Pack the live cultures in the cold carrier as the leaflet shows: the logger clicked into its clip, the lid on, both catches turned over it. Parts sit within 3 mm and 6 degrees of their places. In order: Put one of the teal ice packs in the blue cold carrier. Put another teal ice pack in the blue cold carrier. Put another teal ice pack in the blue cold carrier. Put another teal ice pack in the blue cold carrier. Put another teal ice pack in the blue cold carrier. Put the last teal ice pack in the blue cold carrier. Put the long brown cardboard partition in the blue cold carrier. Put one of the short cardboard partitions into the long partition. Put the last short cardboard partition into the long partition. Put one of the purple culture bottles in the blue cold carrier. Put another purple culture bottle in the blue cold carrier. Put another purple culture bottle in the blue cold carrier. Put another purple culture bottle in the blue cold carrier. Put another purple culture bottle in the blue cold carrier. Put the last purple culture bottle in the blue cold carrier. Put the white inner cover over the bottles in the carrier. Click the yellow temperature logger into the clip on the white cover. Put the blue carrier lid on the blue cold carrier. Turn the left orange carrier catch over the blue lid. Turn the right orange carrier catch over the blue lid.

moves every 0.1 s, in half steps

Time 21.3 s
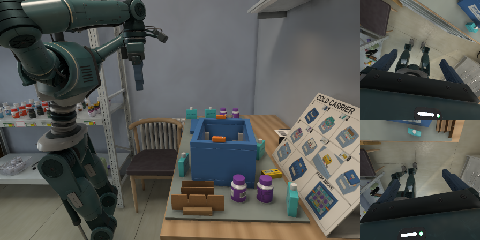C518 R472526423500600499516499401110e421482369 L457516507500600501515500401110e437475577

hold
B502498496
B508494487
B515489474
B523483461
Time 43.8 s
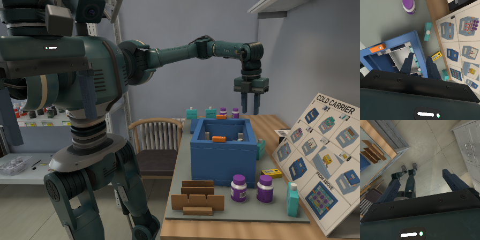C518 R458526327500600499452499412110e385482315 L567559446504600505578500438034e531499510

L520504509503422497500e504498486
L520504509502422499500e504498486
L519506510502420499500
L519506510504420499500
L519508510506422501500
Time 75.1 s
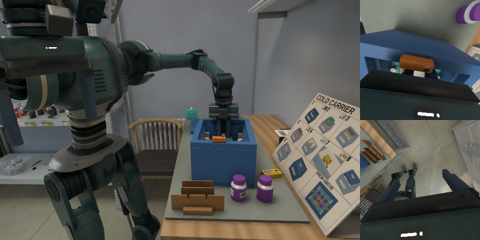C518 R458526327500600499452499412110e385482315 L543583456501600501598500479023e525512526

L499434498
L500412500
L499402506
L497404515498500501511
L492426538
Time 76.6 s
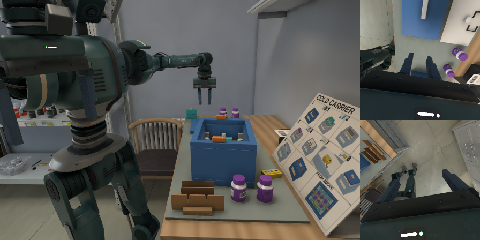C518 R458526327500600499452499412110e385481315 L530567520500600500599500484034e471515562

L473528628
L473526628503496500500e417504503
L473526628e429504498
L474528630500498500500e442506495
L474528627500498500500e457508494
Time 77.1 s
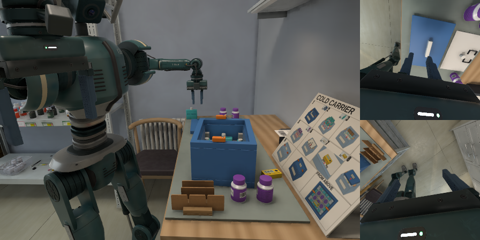C518 R458526327500600499452499412110e385482315 L523574554500600500599500486034e450516563

L473528628500496500500e468506495
L474526624e482504497
L477524617502498499500e497504500
L479522605e503504500
L485516577
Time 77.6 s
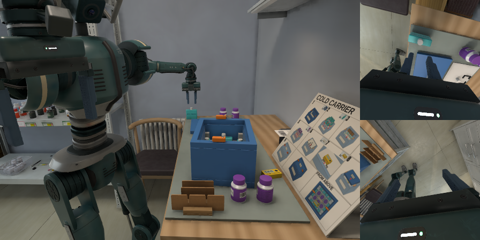C518 R458526327500600499452499412110e385482315 L517581585500600499599500489034e446518562

L494508543
L499504521
L500502510
L501502504501498502500
hold
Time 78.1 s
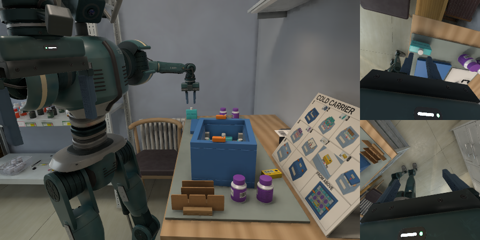C518 R458526327500600499452499412110e385482315 L516582590500600500599500489034e447518562

L500500500500500500500
hold
hold
hold
L500510500
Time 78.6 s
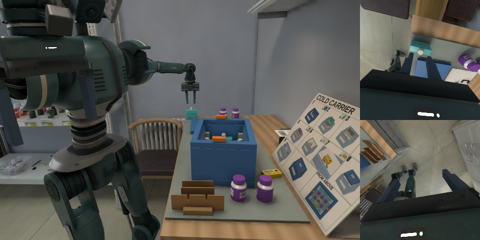C518 R458526327500600499452499412110e385481315 L516582590500600500599500489034e447518562

L500522500500502500500
L501536502
L503542503500502500500
L501536502e507516499
L500526500500502500466e504514499
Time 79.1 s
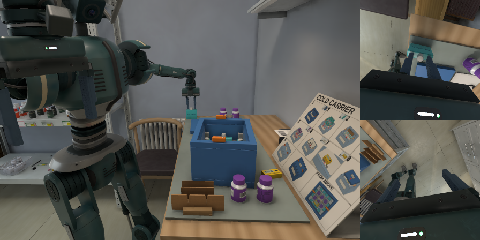C518 R458526327500600499452499412110e385482315 L517591590500600500599500487034e449520562

L500514500e502508499
hold
hold
hold
hold
L500498500
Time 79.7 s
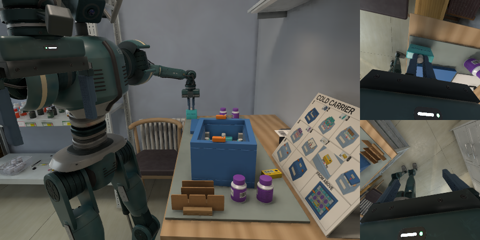C518 R458526327500600499452499412110e385481315 L517592590500600500599500487015e449521562

L500484500
L500466497
L499438493500498500500
L500418484500496500500e488476502
L503414459500492500500e482478500
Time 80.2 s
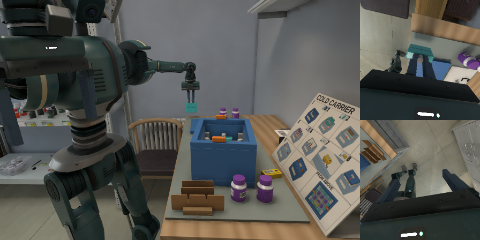C518 R458526327500600499452499412110e385482315 L517578588500600500599500489015e447517562

L503426431500488500500e480486498
L504444404498482501500e483488498
L506462387498476501500e489492499
L507472376498470501500e494500499
L507474373498468501500e511500501
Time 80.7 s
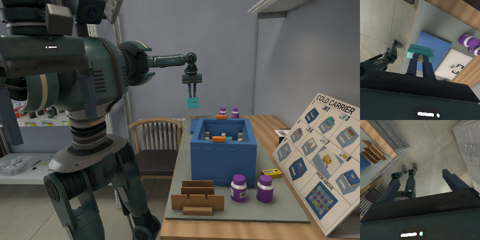C518 R458526327500600499452499412110e385482316 L518566563500600501600500507015e443514562

L507476373497466500500e518500503
L507478373499464498500e532498505
L508478370500464500500e549502506
L508476370498462501500
L509476372497460500500
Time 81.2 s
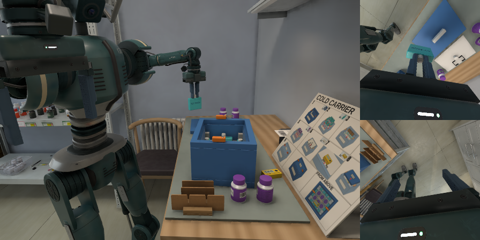C518 R458526327500600499452499412110e385481315 L519559526500600501591500542015e453514563

L506476371497460500500
L506476371498460501500e610494493
L508476370498460501500e627492482
L508474370497460500500e634488465
L506474371497460500500
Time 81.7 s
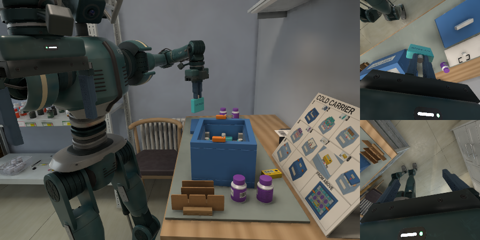C518 R458526327500600499452499412110e385482315 L521553496500600500572500569015e482511560

L506476371500462500500
L506476368500462500500
L506476368498462501500
L506474371497464500500e609478390
L506474374497468500500e591470387
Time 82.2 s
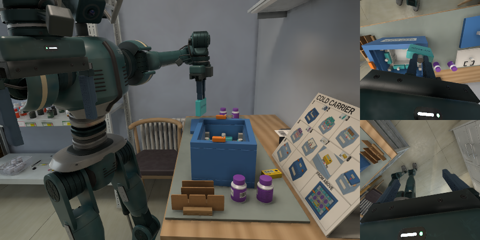C518 R458526327500600499452499412110e385482315 L522547462500600500545500589015e517506536

L506476374499468498500
L505486380500472500500
L503498387498476501500
L503524412498482501500
L505548439499488498500
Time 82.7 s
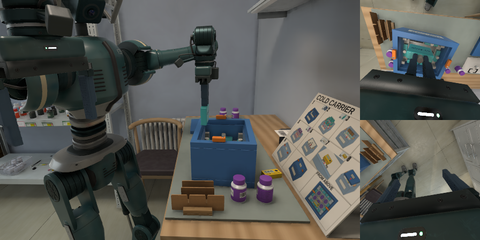C518 R458526327500600499452499412110e385482315 L523547431500600501522499598015e533502506

L505572468499494498500
L503586487
L502590499
L501582502e499530506
L501562502
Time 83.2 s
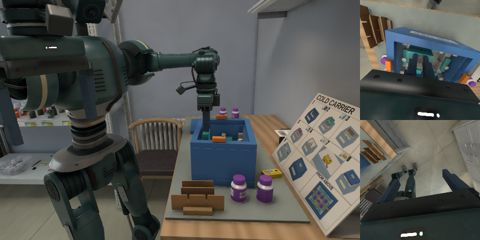C518 R458526327500600499452499412110e385482315 L524569428500600500521500598015e534510502

L501538502
L500522500
L500512500
hold
hold
L500500500
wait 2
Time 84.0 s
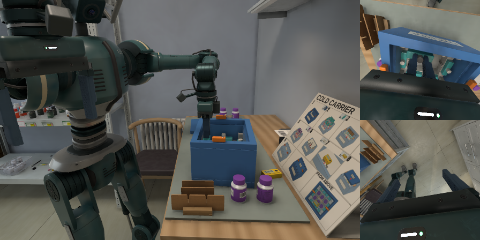C518 R458526327500600499452499412110e385482315 L524573428500600500521500598015e534513502

hold
L498500501
L494502502501498502500
L490504503
L494508502
L498510501
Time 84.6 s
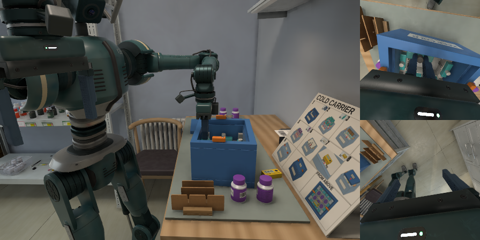C518 R458526327500600499452499412110e385482315 L522574428499600500520500598015e534514502

L500510500
L500510500
L500512500
L500512500
L500512500
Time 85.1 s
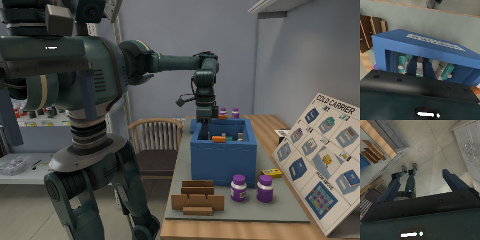C518 R458526327500600499452499412110e385482315 L522577428499600500520500598015e534515502

L500512500
L500510500
L500510500
L500510500
L500512500
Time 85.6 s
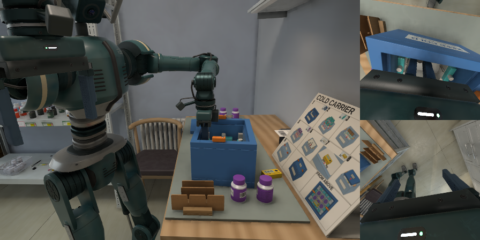C518 R458526327500600499452499412110e385482315 L522581428499600500520500598015e534517502

L500512500
L500512500
L500510500
L500510500
L500510500
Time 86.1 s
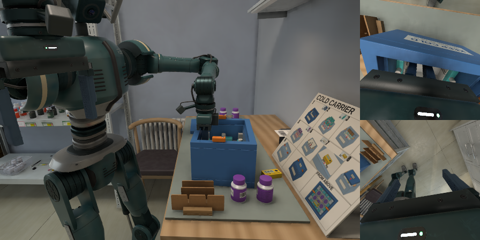C518 R458526327500600499452499412110e385482315 L522584428499600500520500598015e534518502

L500512500
L500512500
L500510500
hold
hold
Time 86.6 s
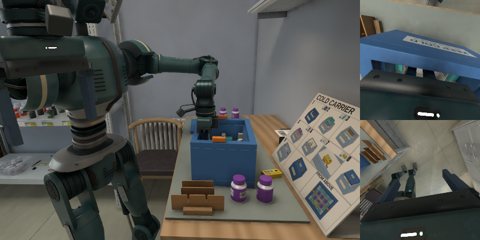C518 R458526327500600499452499412110e385482315 L522586428499600500520500598015e533519502

hold
L500500500500500500510
L500500500500500500508
hold
hold
L500496500
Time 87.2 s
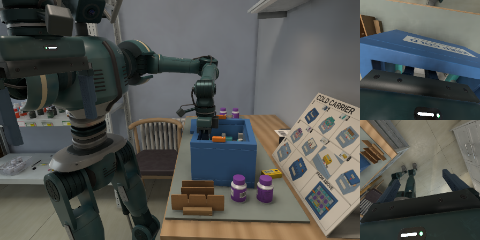C518 R458526327500600499452499412110e385482315 L522586428499600500520500598023e533519502

L500480500
L500458500
L500432500
L500416497
L497412490e505454493
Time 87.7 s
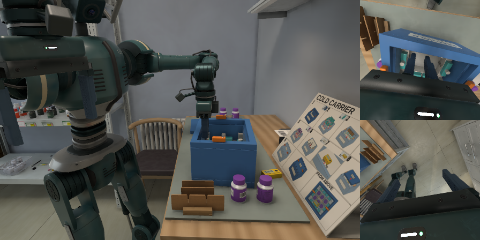C518 R458526327500600499452499412110e385482315 L522570428499600500520500598023e534514502

L494422474500500500497
L490448449500498500500
L486478426500496500500
L483506403500492500500
L480526387500490500500
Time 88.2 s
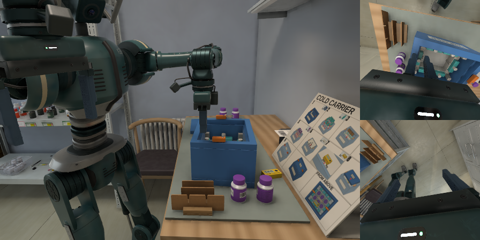C518 R458526327500600499452499412110e385482315 L519563410499600501516500599020e536508486

L477538380500490500500
L477544380499490498500
L479550386499492498500
L482560396499492498500
L486572419
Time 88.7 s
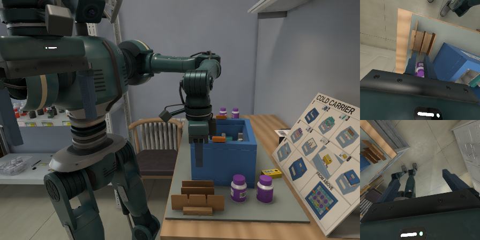C518 R458526327500600499452499412110e385481315 L513576380500600501508499600020e529514455

L490576446
L497560474497498500500
L501540492
L502520499
L502510499
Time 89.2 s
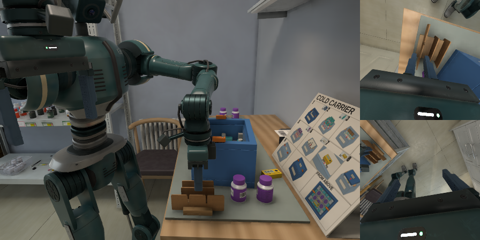C518 R458526327500600499452499412110e385482315 L512587375500600500507500600020e525521448

L500506500
hold
hold
hold
L500510503500502500500
L497522505
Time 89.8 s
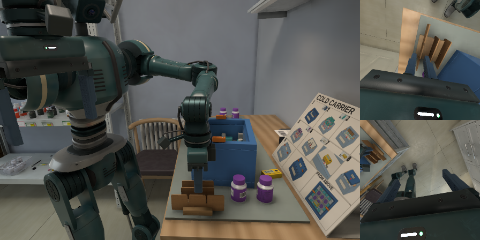C518 R458526327500600499452499412110e385482315 L512589375500600500508500600020e525522448

L495536507500502500500
L495542507
L497538505500502500500
L498530501500502500480
L500516500
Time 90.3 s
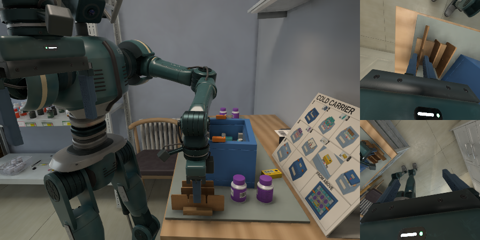C518 R458526327500600499452499412110e385482315 L511598376500600500509500600016e524527449

hold
hold
L500496500
L500480500
L500460500
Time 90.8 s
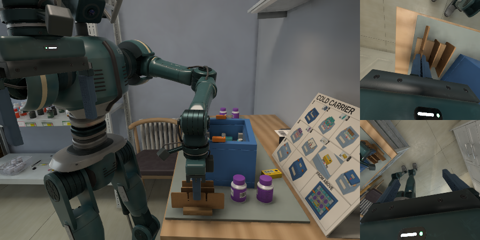C518 R458526327500600499452499412110e385482315 L511597376500600500509500600002e524527449

L500434500
L500412500
L499390498
L500380503
L504386512500506500500
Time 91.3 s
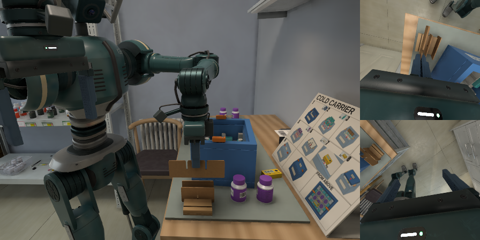C518 R458526327500600499452499412110e385482315 L511569377500600500509500600002e527514450

L511402527500516500500
L523426551500534500500
L535446572501552502500
L543466584501566502500
L541484585502574499500
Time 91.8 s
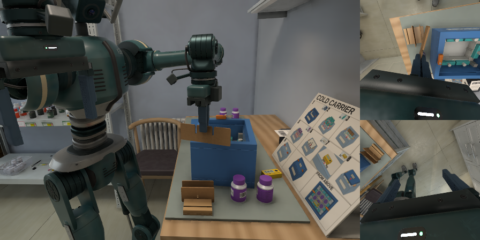C518 R458526327500600499452499412110e385482315 L520553393500600499550501586002e533505465

L541492582502578499500
L540492581500578500500
L538494578501578502500
L537494581500578500500e502496581
L540494584500578500500
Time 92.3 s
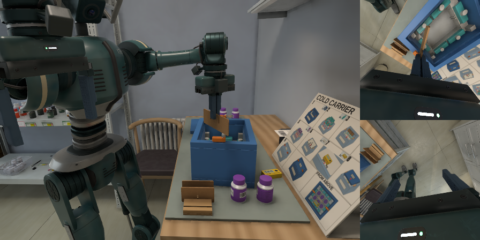C518 R458526327500600500452500412110e385482315 L530552415500600499595500532002e536506487

L541496585500576500500
L540512581502568499500
L538532575502558499500
L527560555502538499500
L517584533500520500500
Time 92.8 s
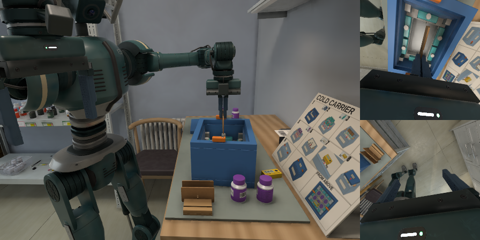C518 R458526327500600499452499412110e385482315 L539560434500600500598500482002e533510507

L507598515500510500500
L504596505
L500572500
L499544498
L500522500
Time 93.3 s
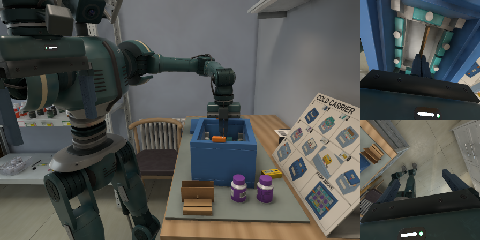C518 R458526327500600499452499412110e385482315 L539578434500600499598500479002e532518509

L500512500
hold
L500502500
hold
L500500500
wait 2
L500500500503500500500
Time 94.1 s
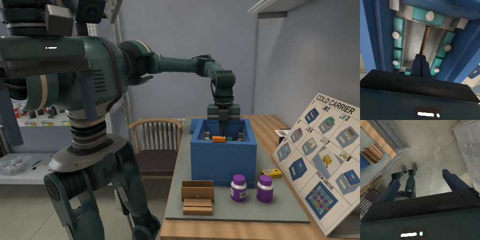C518 R458526327500600499452499412110e385482315 L539580435500600499598500479002e532519509

L498504501503498500500
L498506501
L498510501
L500512500
L500512500
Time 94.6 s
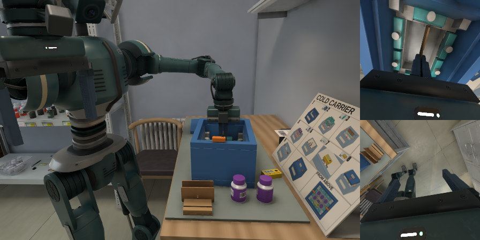C518 R458526327500600499452499412110e385482315 L539582435500600501598500480002e532520509

L500512500
L500512500
L500512500500500500500e500500497
L500512500e502494496
L500512500e500502497
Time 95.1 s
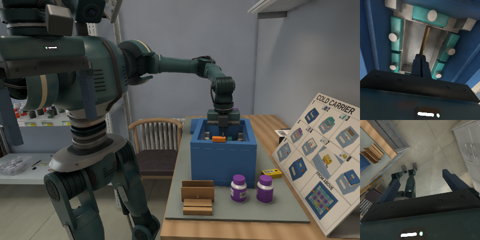C518 R458526327500600499452499412110e385482315 L539585435500600501598500480002e532520508

L500512500e500504497
L500512500e500502497
L500510500e500502497
L500510500e499508498
L500512500
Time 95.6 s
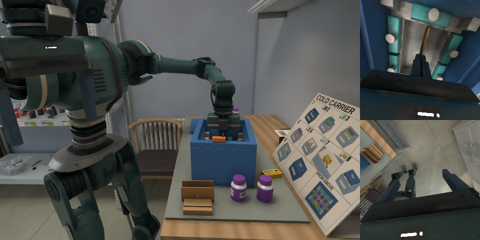C518 R458526327500600499452499412110e385482315 L539588435500600501598500480002e532521508

L500512500
L498512501
L500512500
L500512500
L500512500
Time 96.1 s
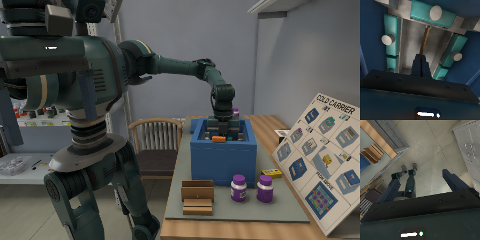C518 R458526327500600499452499412110e385481315 L539592435500600501598500480002e531523508

L500512500
L500510500
hold
hold
L500500500500500500511
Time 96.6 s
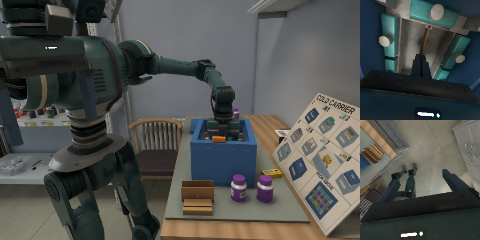C518 R458526327500600499452499412110e385481315 L539593435500600501598500480002e531524508

hold
hold
hold
L500498500
L500484500
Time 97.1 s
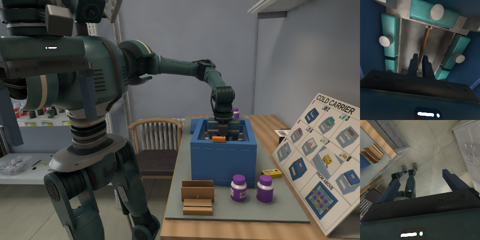C518 R458526327500600499452499412110e385481315 L539593435500600501598500480013e531524508

L500466500
L500438500
L499412498
L495398494500504500500
L490400485501508502507
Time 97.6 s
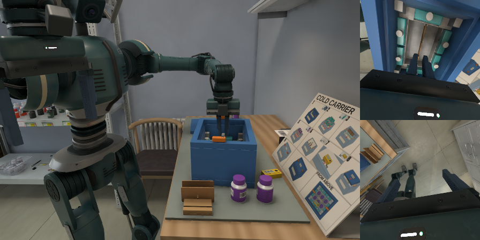C518 R458526327500600499452499412110e385481315 L539573434500600500598500478013e532517509

L477418462501524502500
L463442442500540500500e516470443
L452468425500558500500
L449486418500570500500
L449496418500576500500
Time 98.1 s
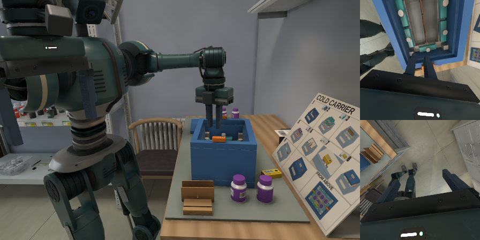C518 R458526327500600499452499412110e385482316 L528561417500600501576500436020e535511493

L450500420500578500500
L450502422500578500500
L448504421500578500500
L449510418498574501500
L447520416498570501500
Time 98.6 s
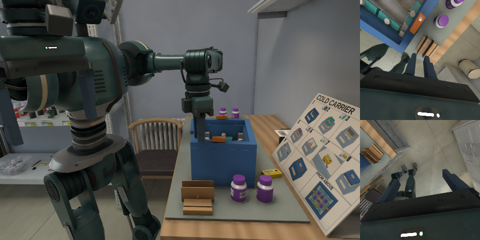C518 R458526327500600499452499412110e385482316 L514563395500600500516500401020e534511470

L456542430500556500500
L467564447500538500500
L480582470498520501500
L493590488
L499574498
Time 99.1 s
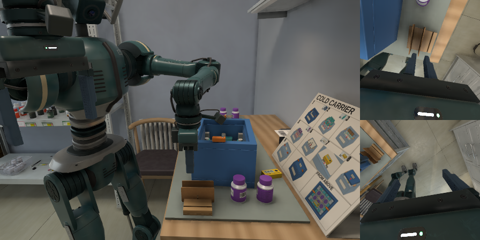C518 R458526327500600499452499412110e385482316 L508582385500600501491501400020e529520457

L502546499
L500522500499500498500
L500512500
L501506502
hold
